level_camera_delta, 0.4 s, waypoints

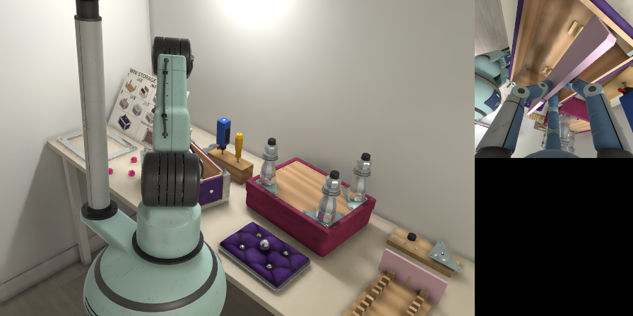R -165 711 1293, 18 94 -30, 83 2 55, 16, tips 0 -11 148, 17 8 147, -16 8 147. Base. Camera 903, 3 51 86, 100 -6 0

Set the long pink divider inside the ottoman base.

R499531500500500500485t500514493i498493498m502492498 B500500500
